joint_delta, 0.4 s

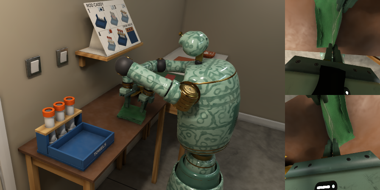R joints 95 6 -86 82 -129 110 48, 493 34 59, -6 4 -100, 13 99 3, 4. L joints 125 15 -118 128 104 -75 126, 384 48 63, 20 0 -98, -13 -99 -2, 6. Torso joints 242. Base. Camera -171 1324 805, 37 -83 -42, -90 -43 7

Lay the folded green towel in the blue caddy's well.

R514484561544424564775497 L550708520596509475141502
